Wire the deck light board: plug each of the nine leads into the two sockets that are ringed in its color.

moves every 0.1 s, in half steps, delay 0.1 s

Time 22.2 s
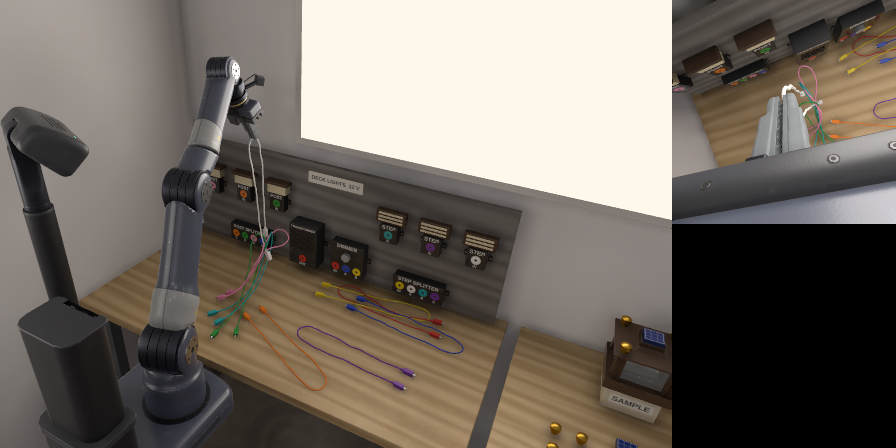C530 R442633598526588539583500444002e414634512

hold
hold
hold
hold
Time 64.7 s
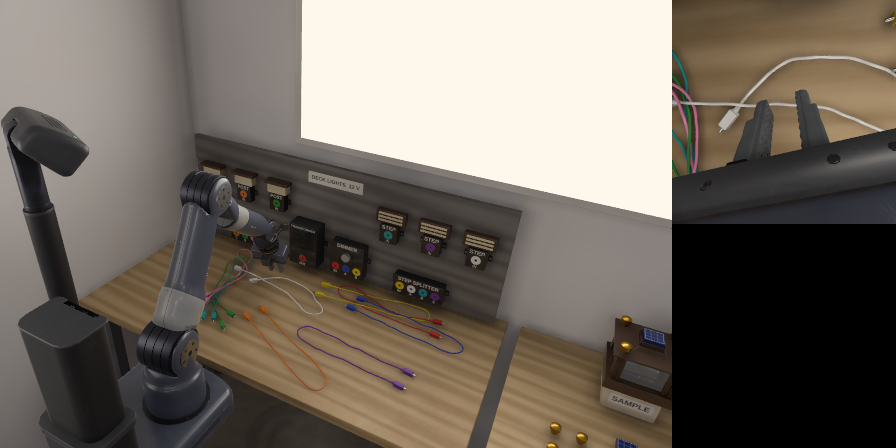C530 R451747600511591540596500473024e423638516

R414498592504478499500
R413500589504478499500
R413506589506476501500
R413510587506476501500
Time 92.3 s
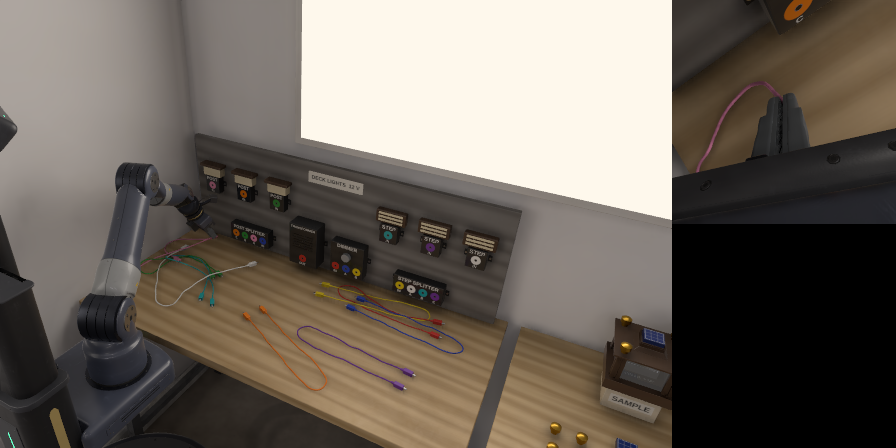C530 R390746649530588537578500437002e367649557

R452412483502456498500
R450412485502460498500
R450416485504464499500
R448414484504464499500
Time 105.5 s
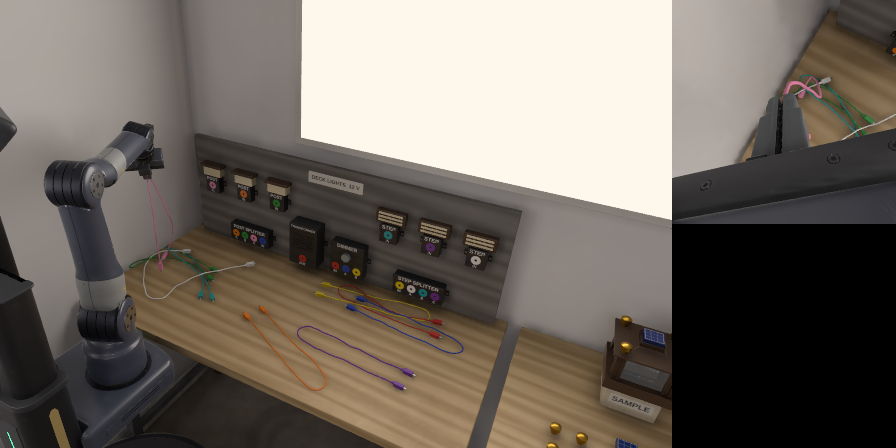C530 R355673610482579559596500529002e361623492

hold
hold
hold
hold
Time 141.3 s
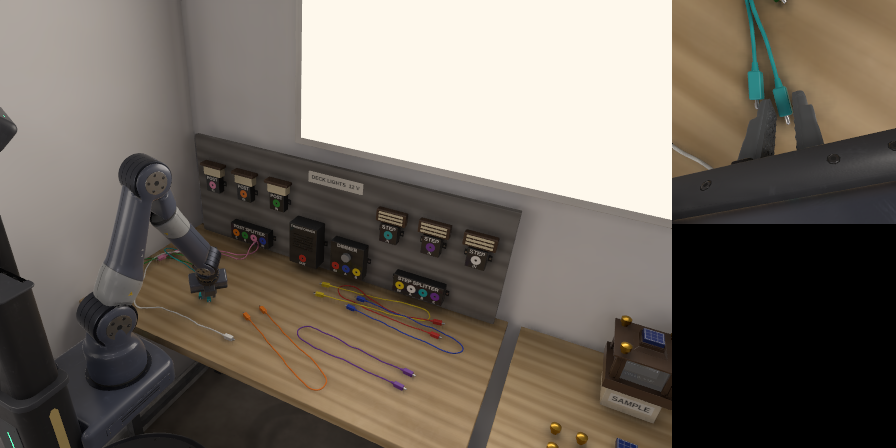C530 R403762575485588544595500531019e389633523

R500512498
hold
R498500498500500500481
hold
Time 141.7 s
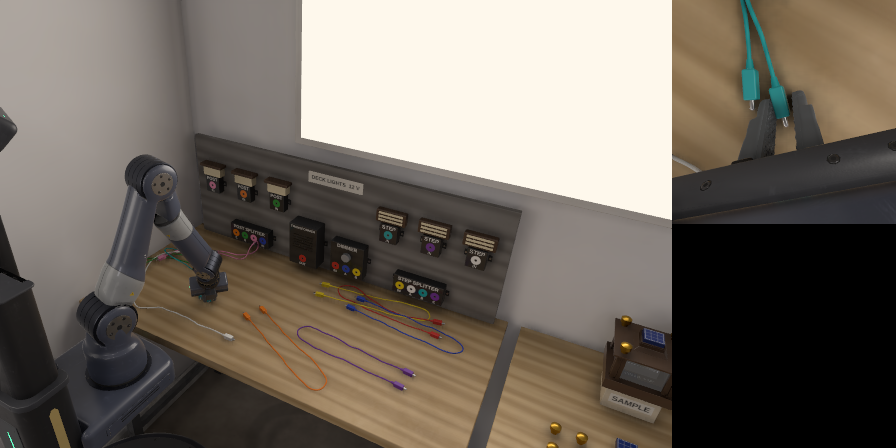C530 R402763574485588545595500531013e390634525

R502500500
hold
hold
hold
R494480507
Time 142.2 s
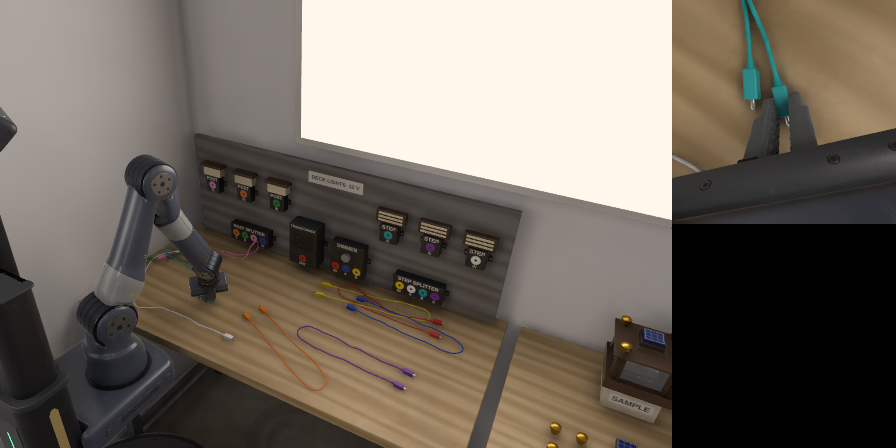C530 R403763574485588544595500531012e390634525

R488458516
R483438521
R480426524
R480422526
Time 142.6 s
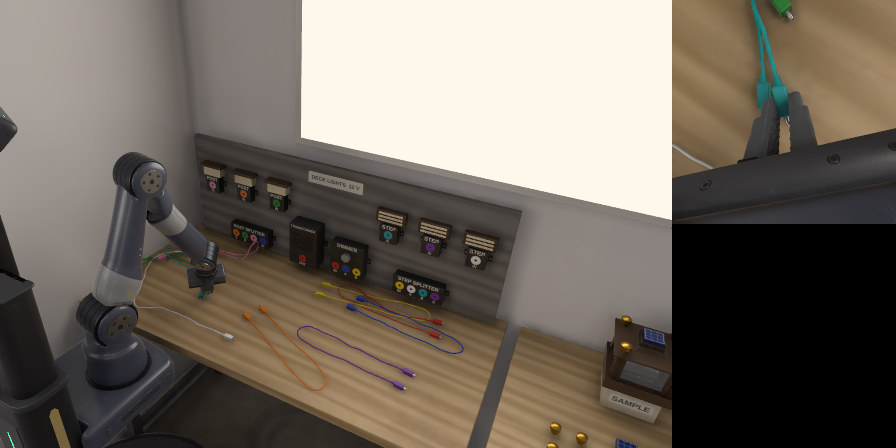C530 R400753578486588544595500531012e380628517

R480428524
R484444519
R489460514
R496478507
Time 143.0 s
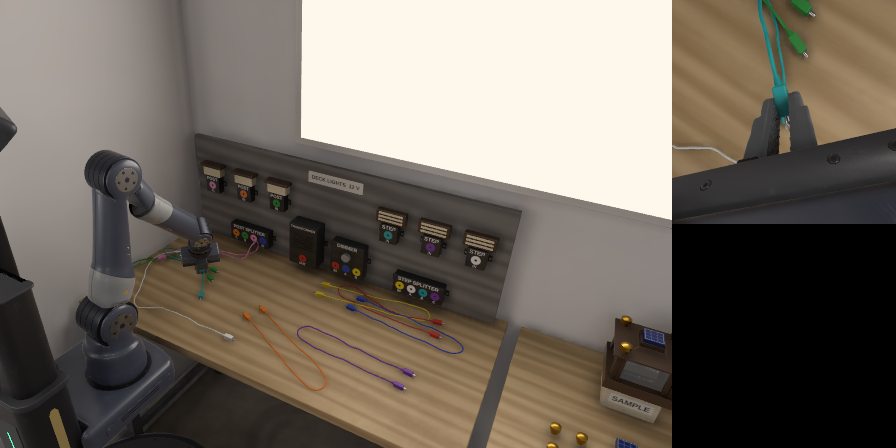C530 R396740583486589544595500531012e372625510

hold
hold
hold
R484478507502498500500
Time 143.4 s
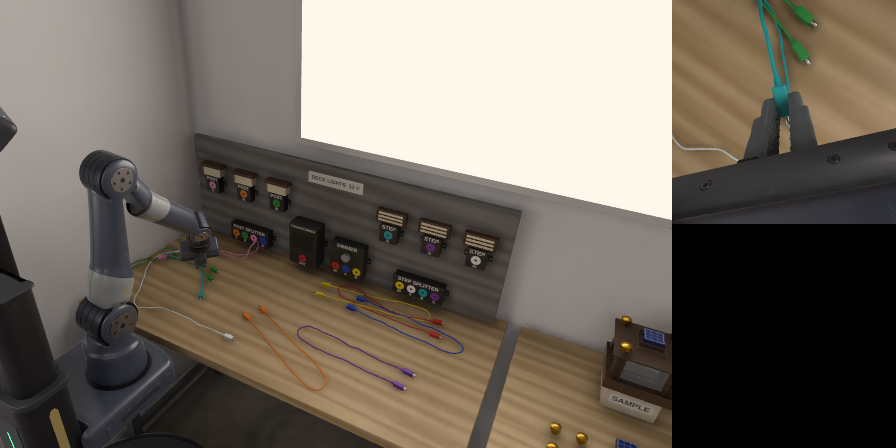C530 R396738584486588544595500531012e372625509

R468454515502494500500
R456434523502490500500
R448422530502486500500
R444416531502486502500
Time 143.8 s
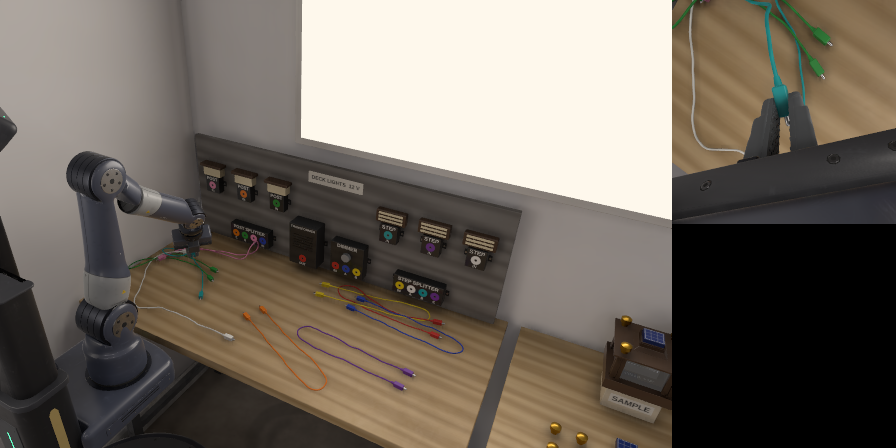C530 R387725589483588544593499538012e366624502

R442416530502486502500
R442416530503486503500
R440416530503484503500
R432424528503482503500
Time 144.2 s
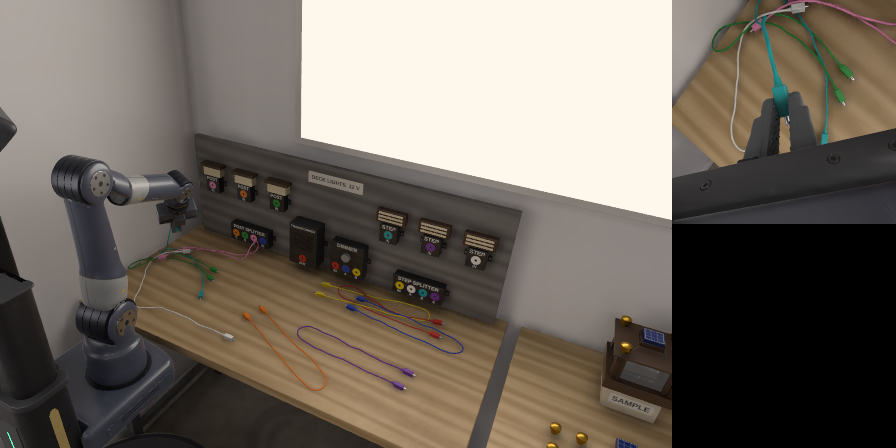C530 R374706595477587543588500547012e363623496

R420434527503478503500
R408452525503474503500
R401468521505470505500
R394484515507468506500
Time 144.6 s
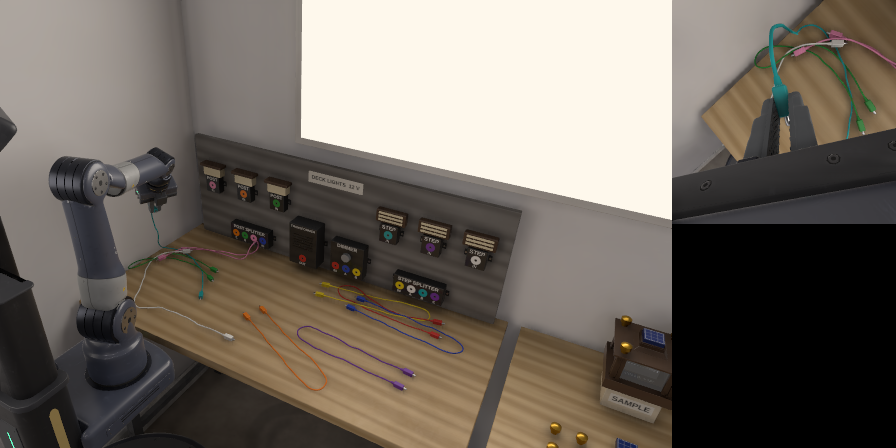C530 R355695601467586540578500563012e362623497

R393498509505468505500
R394512499505468505500
R398526490505470507500
R412546470503478505500
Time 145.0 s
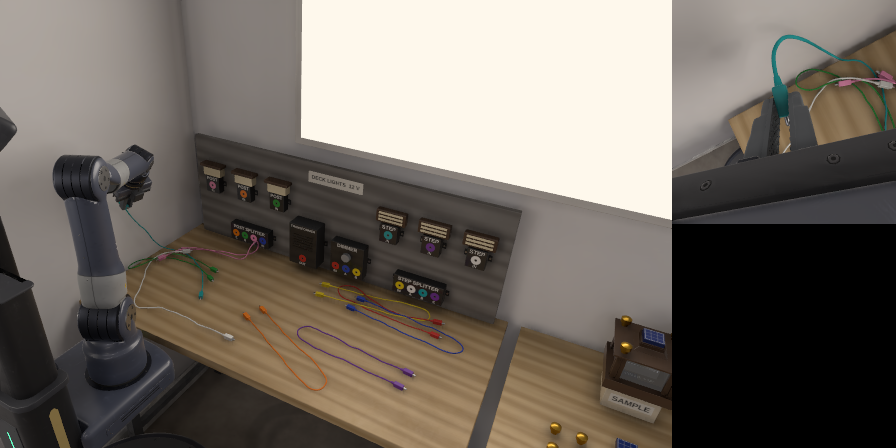C530 R332697601456583534561500579012e361624501

R430562456502484502500
R449572444502492502500
R462578438
R472580441
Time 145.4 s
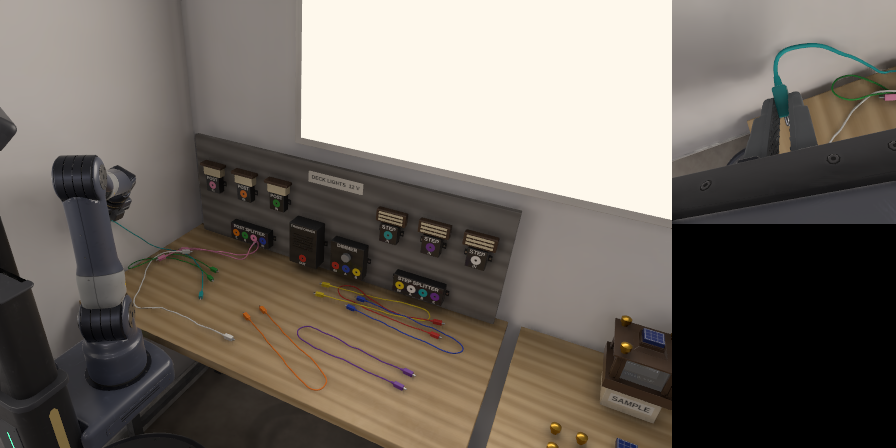C530 R319713590452582532555500583012e360623499

R475586445
R479592454
R485596466500498500500
R490600479
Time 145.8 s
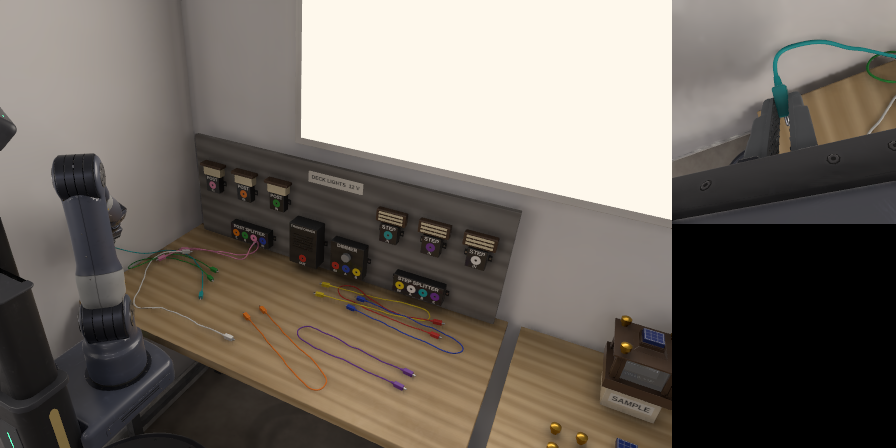C530 R314733580452582532555500584012e358624505

R496604489
R503602497
R504594501
R503576503
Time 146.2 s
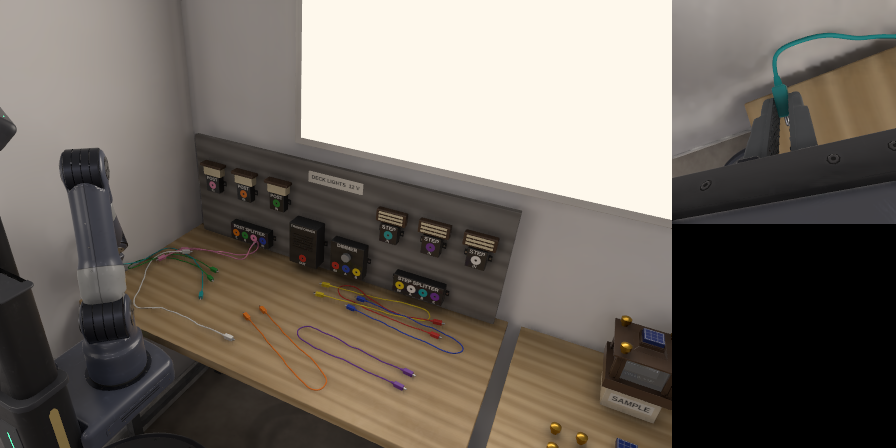C530 R314755579452582531554500584012e352630527

R504552501500500500512
R502526498
hold
hold
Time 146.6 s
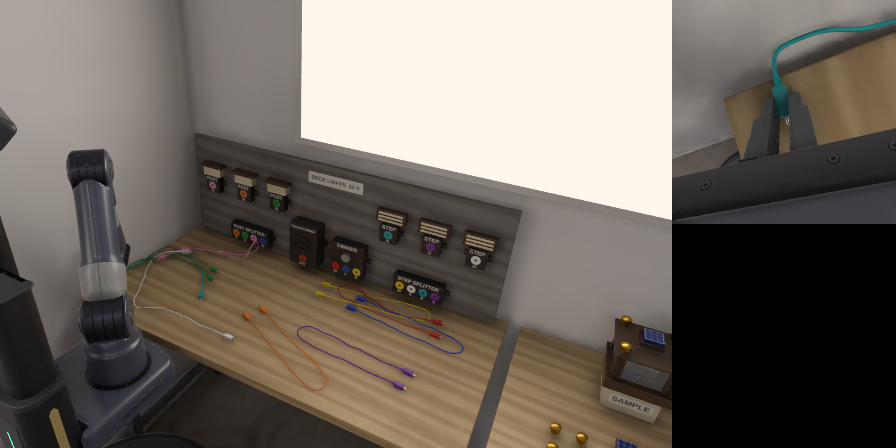C530 R314762579452582531554500584012e350634535

hold
hold
R502496498
R507486495
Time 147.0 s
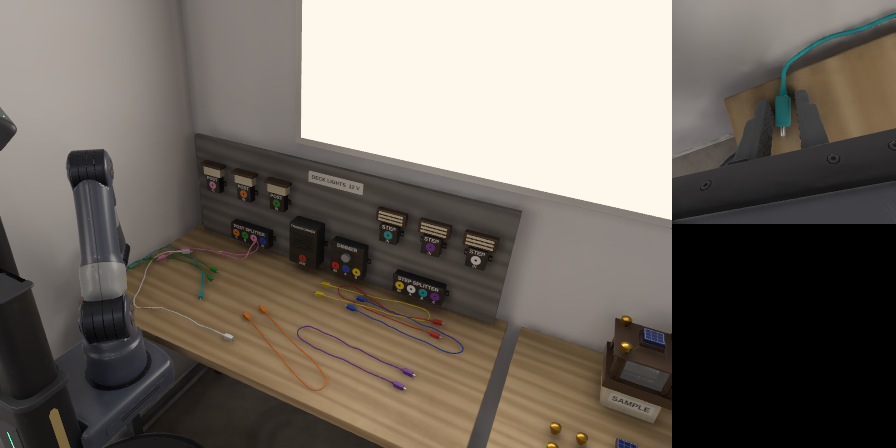C530 R314762579452582531555500584024e350634535

R515474489
R524460485
R528454484
R526458483
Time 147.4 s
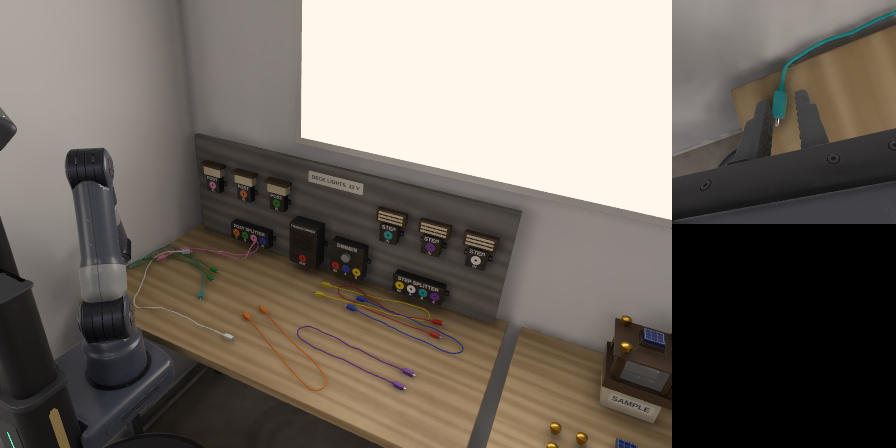C530 R319754576452582531555500584024e354629525

R522464484
R512480492
R503494497
hold
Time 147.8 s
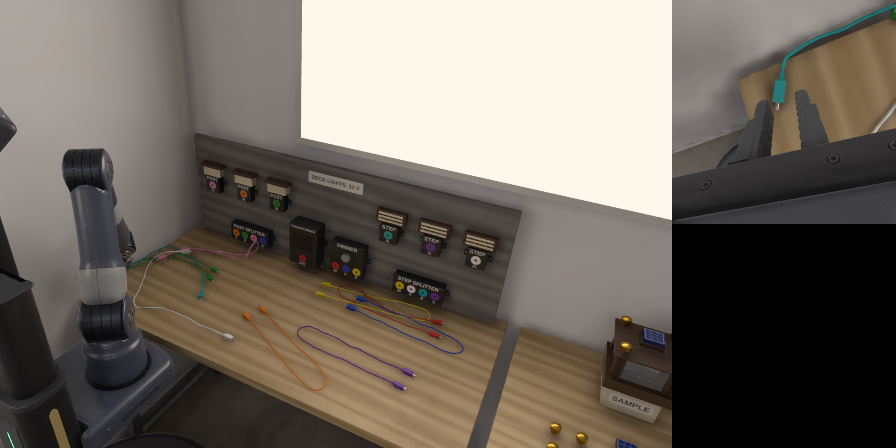C530 R321750574452582531555500584024e357627518

hold
R530486515498506498500
R561472530497512495503
R587464544497518493500
R601462551495520493504
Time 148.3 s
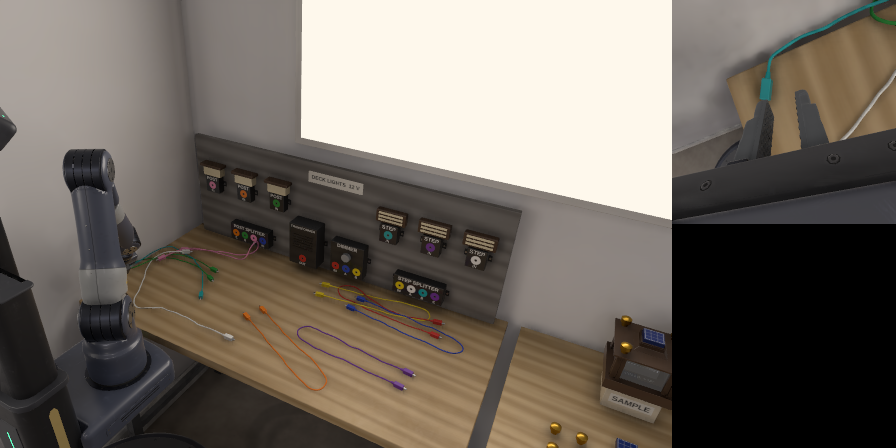C530 R330746579456584532559500580027e360626514

R616472550493518492500
R623490546495516495500
R624510540497514495500
R625522536497510495500
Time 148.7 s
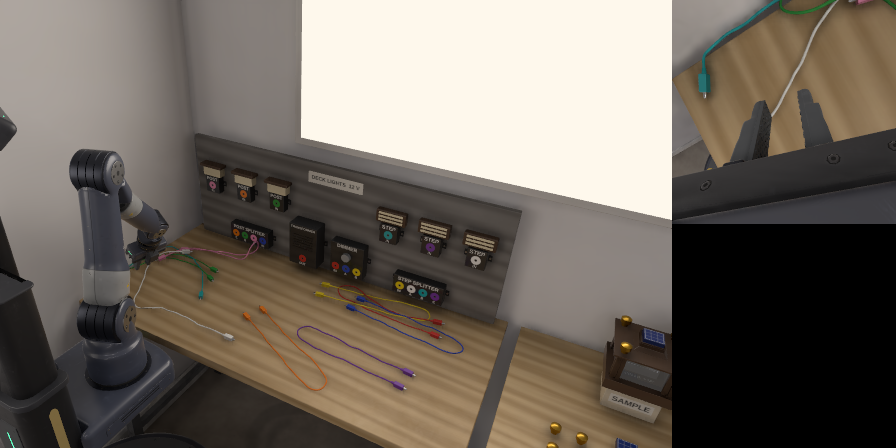C530 R355742589464586535569500572028e367627517

R624530534498508498500
R622532531498508498500
R619530528498508498500
R611528527500508498500
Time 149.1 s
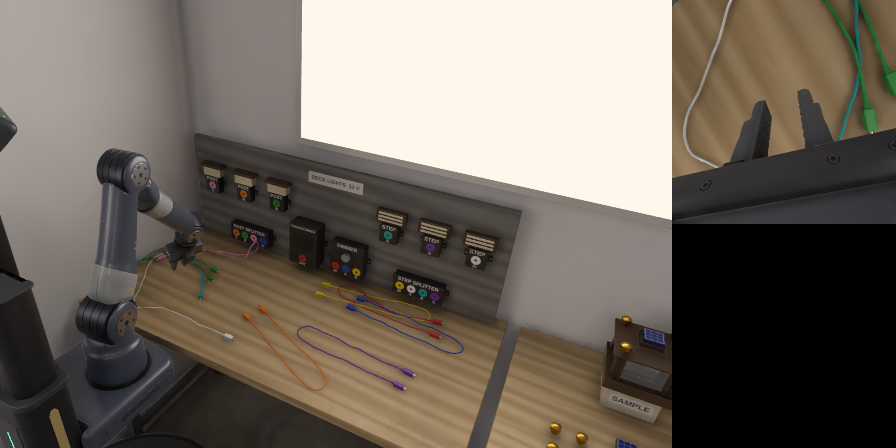C530 R381748597467588535574501567028e379632529

R589522522500506498500
R562516516498504498500
R531508509
R510502502
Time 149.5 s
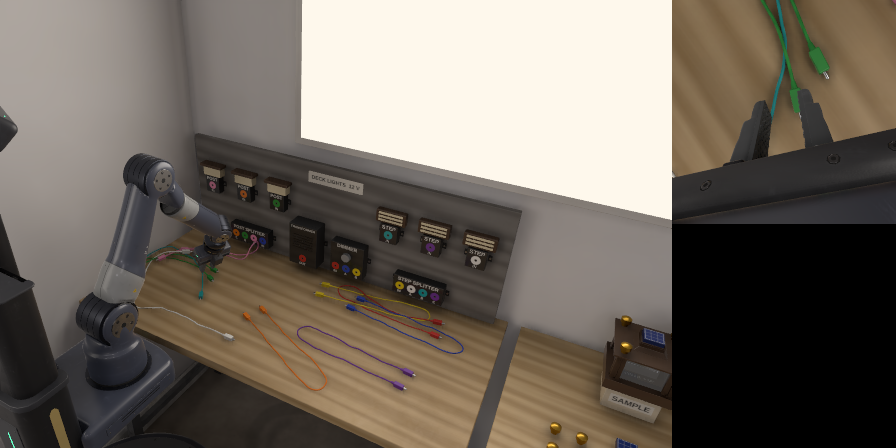C530 R398752601469588535576501565028e387637534

hold
hold
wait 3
R498498498
hold
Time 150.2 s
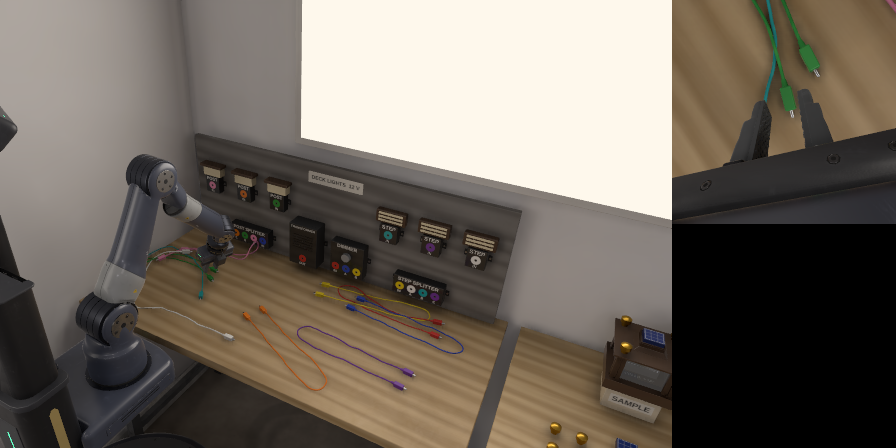C530 R399752601470588536576500565028e387637534

hold
hold
R500514502500502500496
R499530504500502500493
R499540504
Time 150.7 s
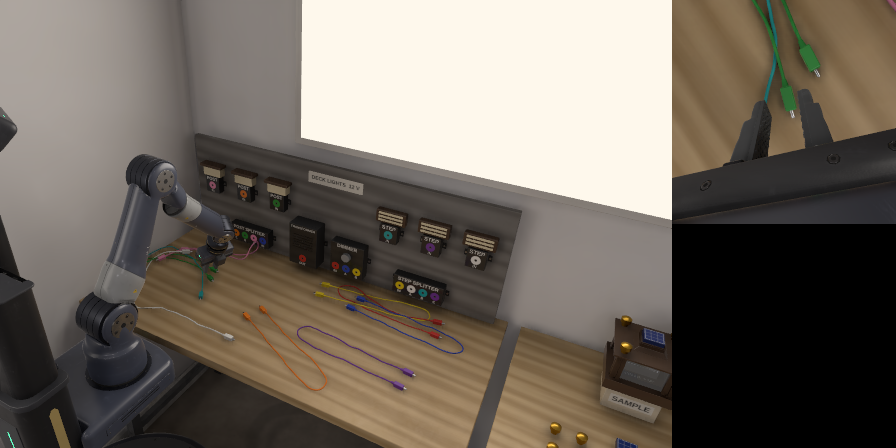C530 R398754602470588536577500564022e388638536

R500542502
R500534500
R498524498
R500512498
